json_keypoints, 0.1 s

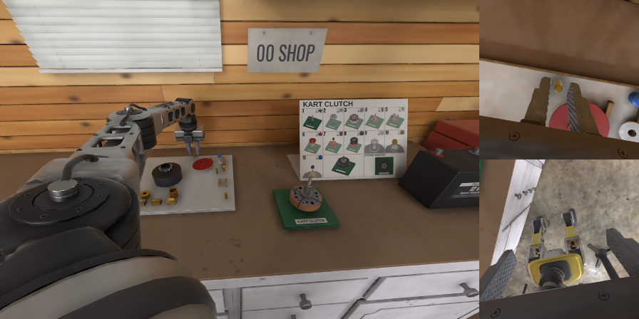R 326 -103 433, 0 0 -100, 0 -100 0, 110. L 384 721 43, 9 12 -99, 78 -62 0, 22. Base. Head 50 33. Camera 97 68 444, 54 64 -54, 77 -64 0
{"right": {"points": [325.5, -103.5, 553.1, 325.5, -38.4, 433.1, 325.5, -168.4, 433.1]}, "left": {"points": [372.3, 707.0, 161.4, 400.0, 708.2, 42.8, 367.1, 734.2, 42.8]}, "base": [0.0, 0.0, 0.000], "head": [0.873, 0.575]}

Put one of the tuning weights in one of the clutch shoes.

{"left": {"points": [372.1, 707.2, 161.4, 391.3, 715.0, 42.7, 375.7, 727.5, 42.7]}, "base": [-0.3, -0.1, 0.000]}
